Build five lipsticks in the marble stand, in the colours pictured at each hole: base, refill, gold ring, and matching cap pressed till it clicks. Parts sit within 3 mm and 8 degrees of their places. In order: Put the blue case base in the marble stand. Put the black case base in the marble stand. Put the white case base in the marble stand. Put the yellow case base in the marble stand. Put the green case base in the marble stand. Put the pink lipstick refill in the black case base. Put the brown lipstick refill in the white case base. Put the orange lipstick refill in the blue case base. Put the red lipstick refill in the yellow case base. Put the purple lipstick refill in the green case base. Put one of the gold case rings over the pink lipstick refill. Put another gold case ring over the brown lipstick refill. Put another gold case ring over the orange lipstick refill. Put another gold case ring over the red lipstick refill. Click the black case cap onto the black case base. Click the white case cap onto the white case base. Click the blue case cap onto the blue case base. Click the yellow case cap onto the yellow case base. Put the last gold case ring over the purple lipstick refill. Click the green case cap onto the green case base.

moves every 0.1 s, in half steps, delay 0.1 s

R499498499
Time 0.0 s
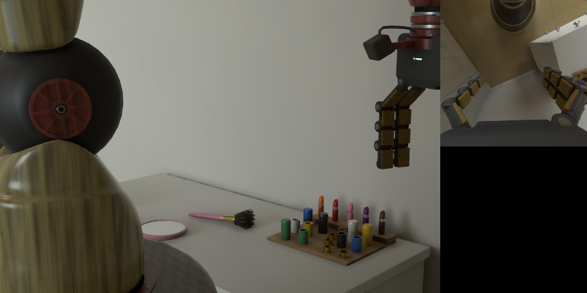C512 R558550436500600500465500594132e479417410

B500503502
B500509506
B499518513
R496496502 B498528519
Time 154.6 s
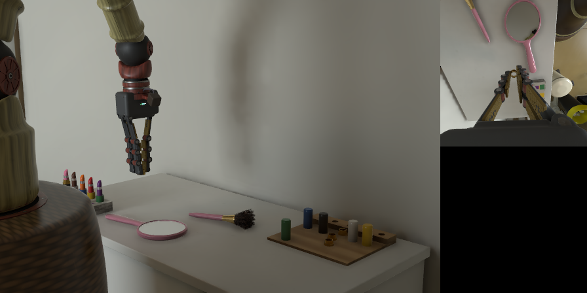C512 R445587615502600499422501437014e426444541

R383498574503500503500
R383498574
R386498574
R390496572
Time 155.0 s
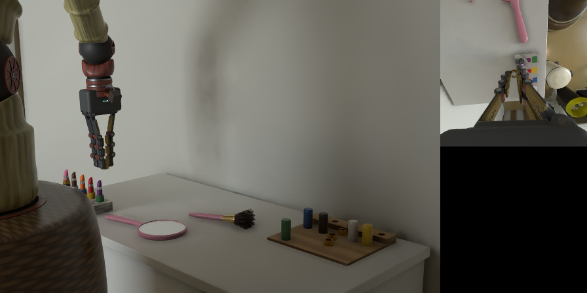C512 R420587631502600499422501437014e414449550

R403502562
R425508547
R451516528
R478514512
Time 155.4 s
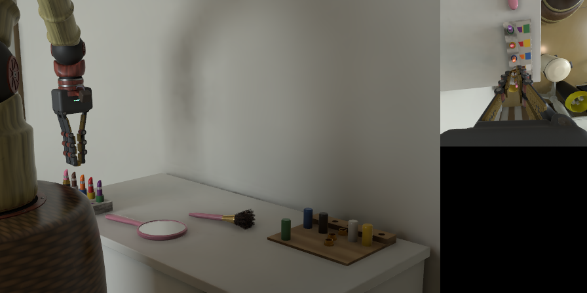C512 R403588643502600499422501437014e404456557

R496512502
hold
hold
hold
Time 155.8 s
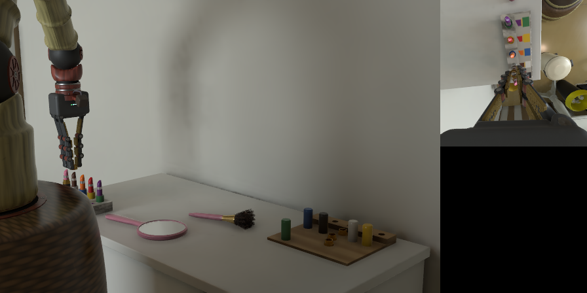C512 R400591645501600500422501437014e403459559

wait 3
R501496496
hold
R500496494
hold
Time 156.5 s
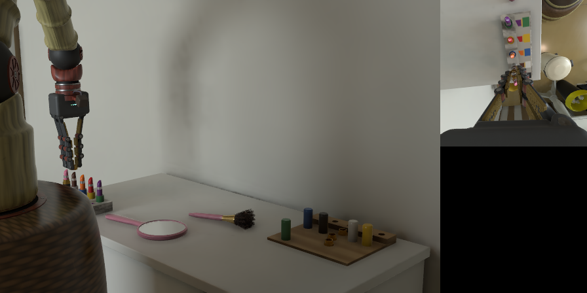C512 R400591645501600500422501437014e403459559

R500496497
R500498497
R500502497
R500506497
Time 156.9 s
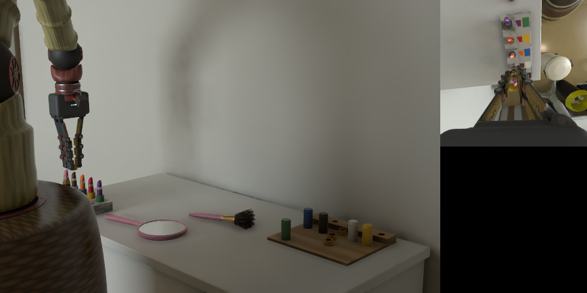C512 R400591644501600500422501437014e403459559

R500508497
R500508497
R501506496
R501504496
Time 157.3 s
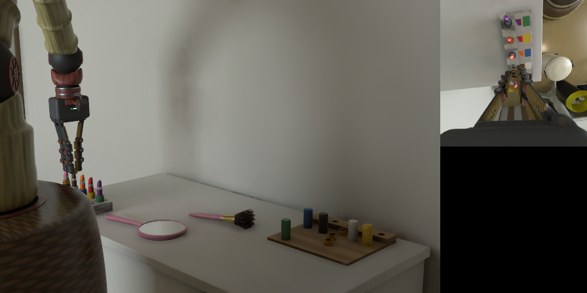C512 R400593644501600500422501437014e403460560

R500506497
R500506497
R500506497
R500506497
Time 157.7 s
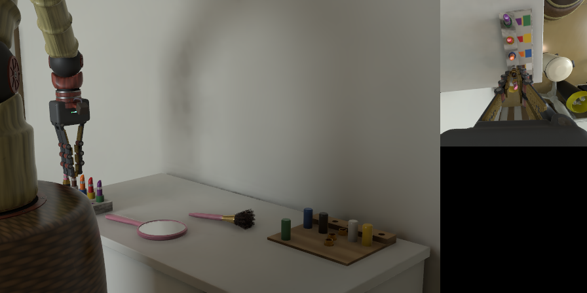C512 R400596644501600500422501437014e403461561

R500506497
R500506497
R500506497
R500508497
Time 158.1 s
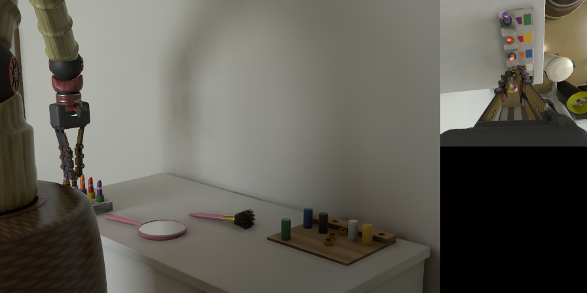C512 R400598644501600500422501437014e403463561

R500508497
R500508497
R500506497
R500506497
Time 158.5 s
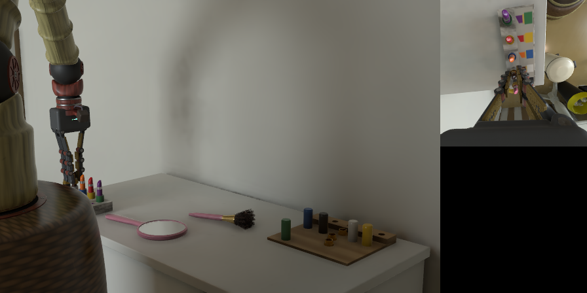C512 R400600644501600500422501437014e403464562

R500506497
R500504497
hold
hold
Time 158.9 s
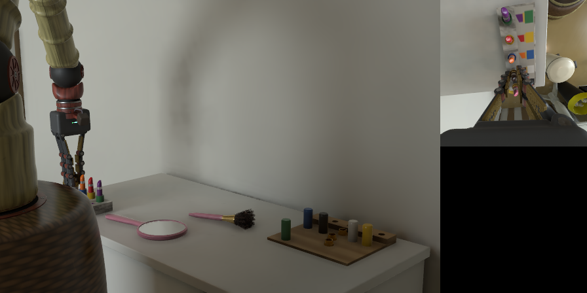C512 R400602644501600500422501437014e403465563

R500496497500500500512
hold
hold
hold
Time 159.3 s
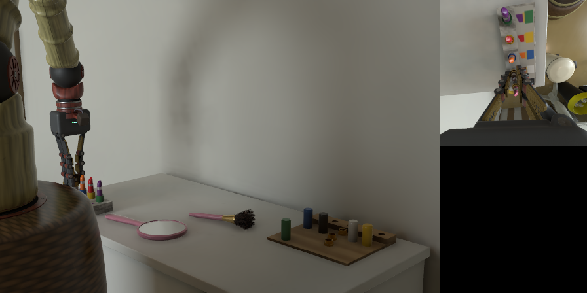C512 R400602644501600500422501437016e403466563

hold
hold
hold
R500484497
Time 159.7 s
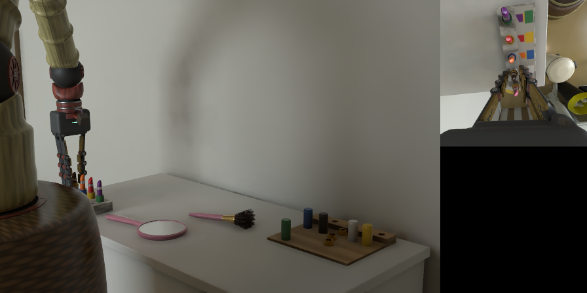C512 R400602644501600500422501437027e403466563

R500470497
R500442497
R503424494
R518422487
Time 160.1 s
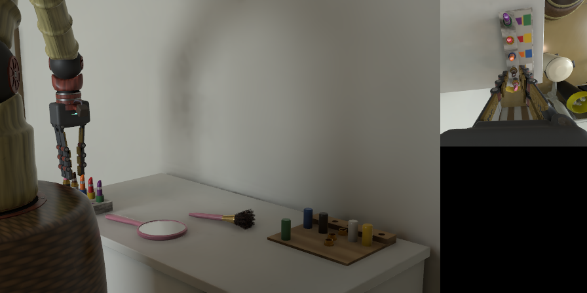C512 R400595644501600500422501437027e403462561

R538436475
R567458459499502501500
R591478445499504501500
R607490434500506500500
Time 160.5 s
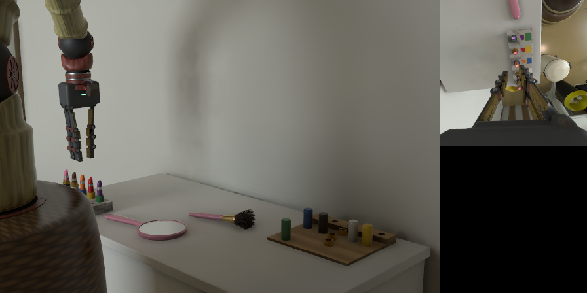C512 R411583638501600500422500438027e407452554

R611494432500506500500
R613496431499506499500
R613496431499506499500
R613498431500506497500
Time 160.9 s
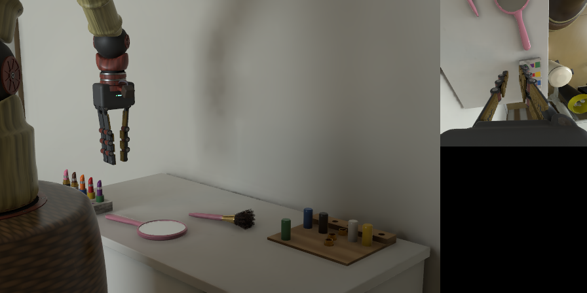C512 R434583624500600500419500441027e419446546

R616496430500508497500
R616496430499508499500
R614496429499508499500
R613498431499508499500
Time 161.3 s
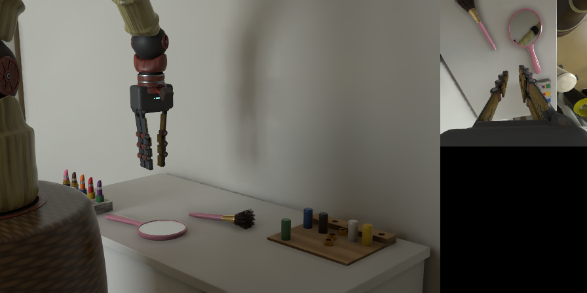C512 R459583610500600500416500445027e430442538

R614498432499508499500
R614496432500508497500
R616496430500508497500
R616496430500508497500
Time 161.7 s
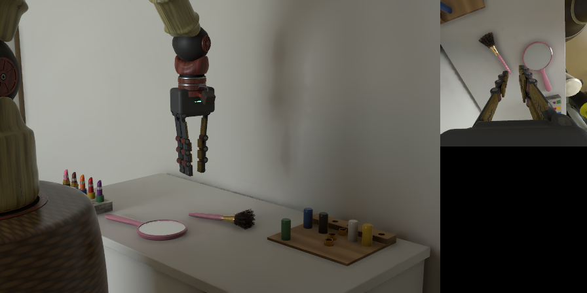C512 R480583598500600500414500450027e442441531

R616498430499508499500
R614498432499506499500
R614500432500506497500
R614504432500506497500
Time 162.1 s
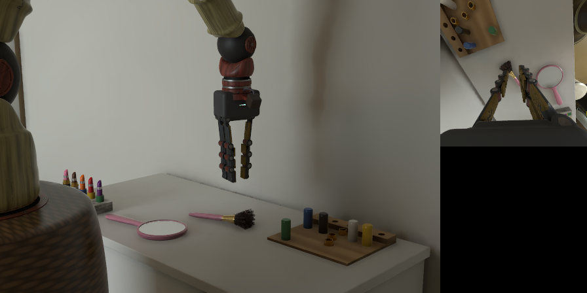C512 R507583582500600500411500455027e454442525

R616508430499506499500
R616514430499506499500
R614520432500506497500
R606530438
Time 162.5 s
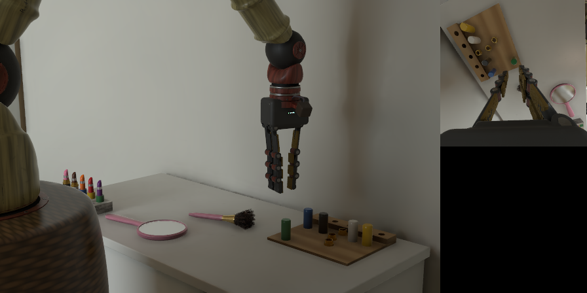C512 R529586569500600500409500458027e467447519

R595540444500502497500
R570546459
R543544475
R519532488
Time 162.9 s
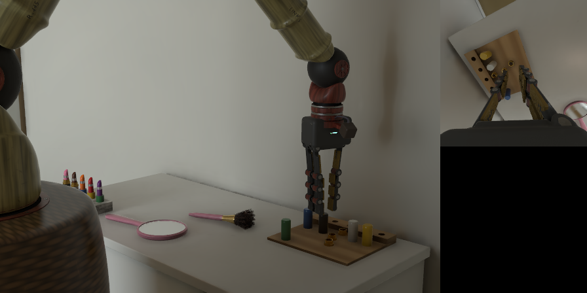C512 R548594558500600500408500460027e480456515

R507520496
hold
R497502500
hold
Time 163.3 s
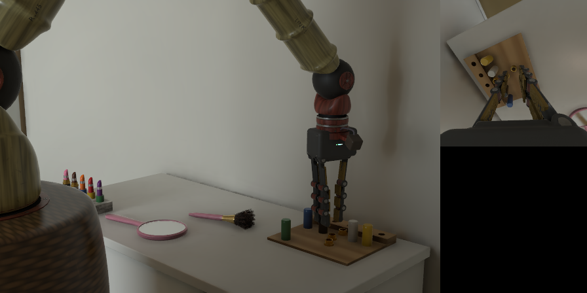C512 R551599556501600500408501460027e483460516

hold
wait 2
R497496500
R496496502
hold
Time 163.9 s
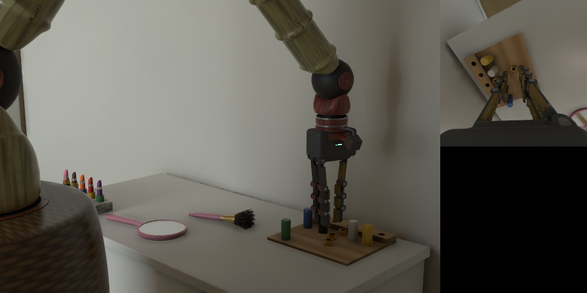C512 R551600556501600500408501460027e482460516

hold
R499496499
hold
R499498499
R499506499
R499518499
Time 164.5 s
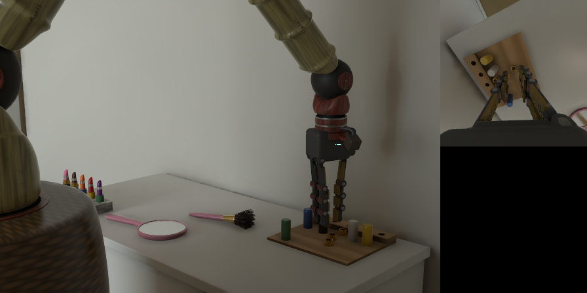C512 R551600557501600500408501460027e482460516

R499532499
R499538499
R497538497
R499526499
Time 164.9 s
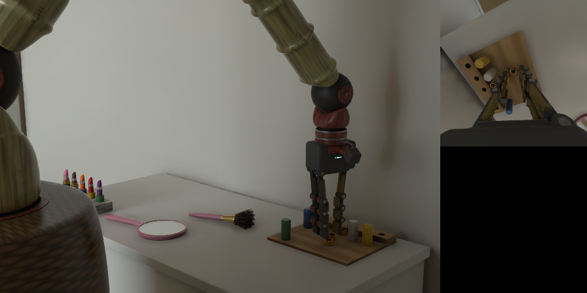C512 R551607556501600500408500460027e484465517

R499516499
R497506500
hold
hold
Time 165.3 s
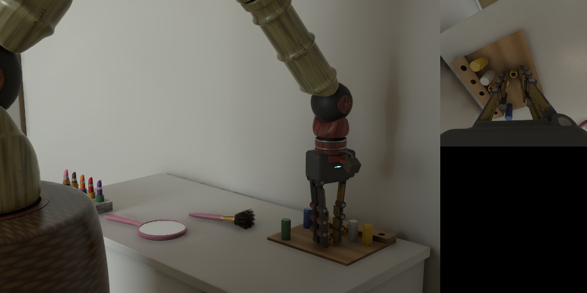C512 R551611556501600500408501460027e486468518

R499496499
hold
R499498499500500500483
hold
R499496499
hold
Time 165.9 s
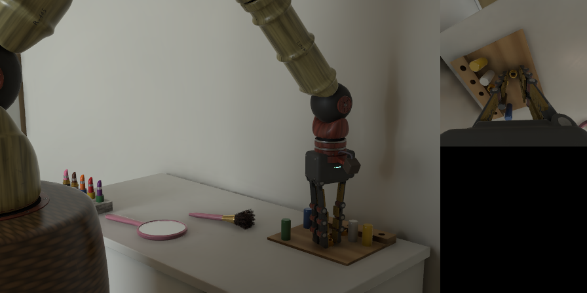C512 R551611556501600500408501460027e486468518

hold
hold
hold
hold
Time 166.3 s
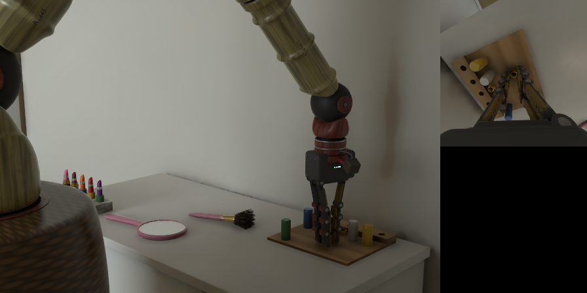C512 R551611556501600500408501460015e486468518

hold
R499496499500500500495
R499490499
R497478500
R493454502
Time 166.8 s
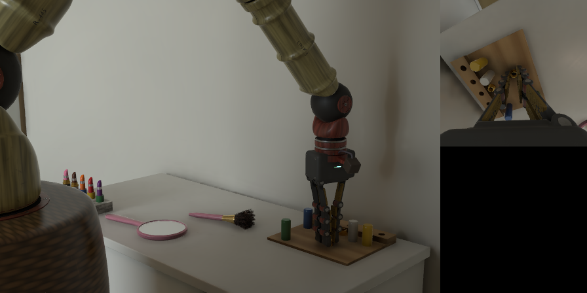C512 R551611556501600500408501460014e486467518

R485424507
R468406516
R446408528
R420428543499498501500
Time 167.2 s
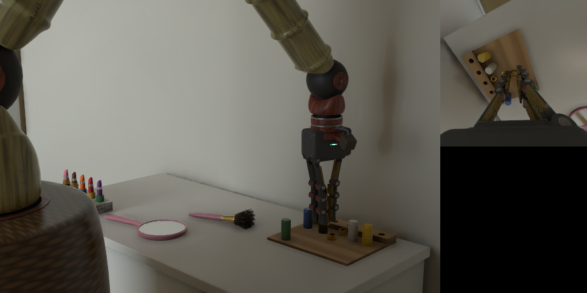C512 R548597558501600500408501460014e480458516

R398454558499496501500
R383478565499494501500
R379492567499494501500
R379496567501494501500
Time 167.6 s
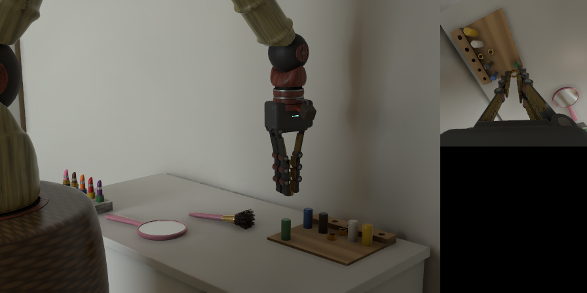C512 R528587569502600499409501458014e466447520

R377498568501494501500
R379498567501492501500
R377498565500492503500
R379498567502492504500
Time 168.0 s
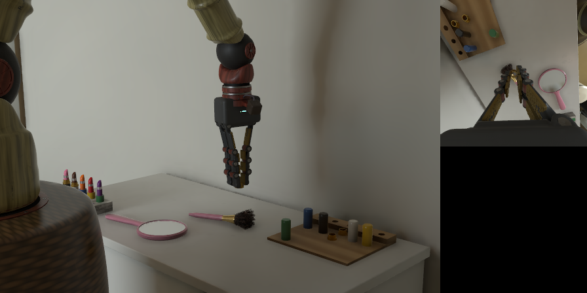C512 R505587582502600499411502454014e453444527

R379498567502492504500
R379498567501492501500
R379498567501494501500
R376498567501494501500
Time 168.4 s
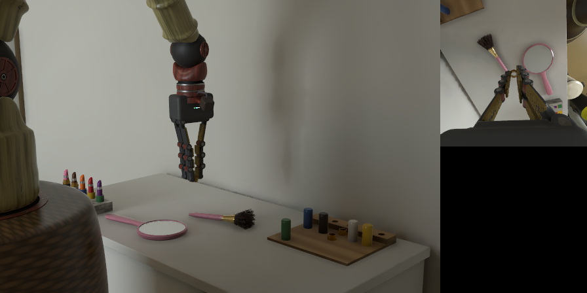C512 R480587596501600499414501449014e440443533

R377496568501492501500
R379498567501492501500
R379498567502494504500
R379498567502494504500
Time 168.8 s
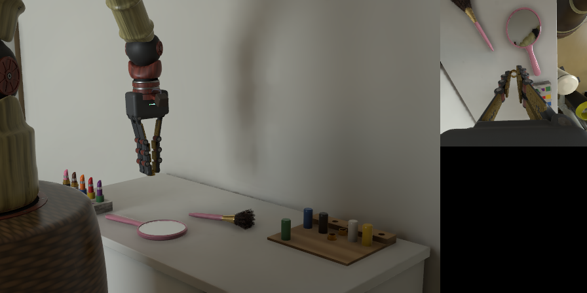C512 R451587613502600499417501444014e427444541

R379496567501494501500
R380496565501494501500
R383496565
R397500556503496503500
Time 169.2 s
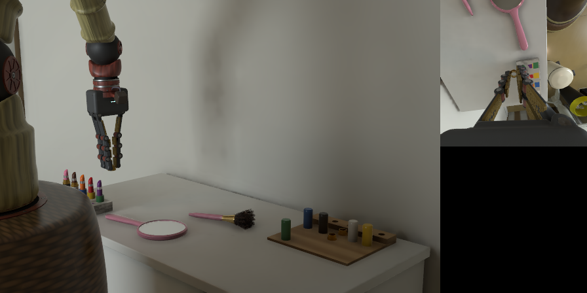C512 R428587625502600499419501441014e415448548

R422510542
R450516527
R478514512
R494510503
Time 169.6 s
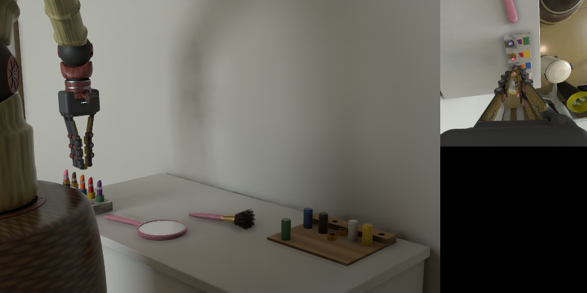C512 R408589637502600500420501439014e407453554

R500504497
R500498497500500500500
hold
hold
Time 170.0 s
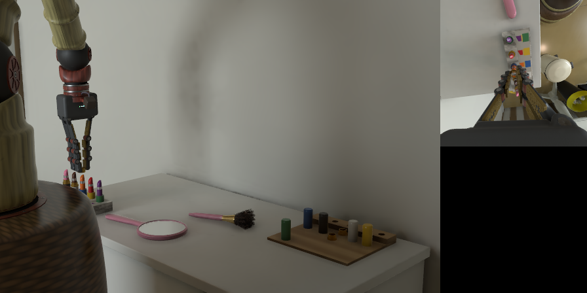C512 R407591637501600500420501439014e406455555

hold
hold
R503496494
hold
hold
